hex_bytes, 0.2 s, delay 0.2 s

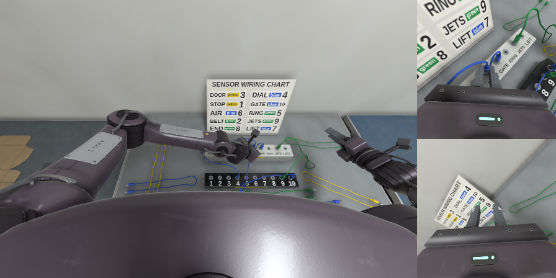R 480 461 287, -12 41 90, 70 68 -21, 28. L 216 609 303, 55 70 46, 64 0 -77, 12. Base. Head 0 60. Camera 708, 0 87 50, 100 0 0

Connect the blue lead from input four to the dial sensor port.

800800800800800800BDB7E37FF81A800800800FF5800800800800800
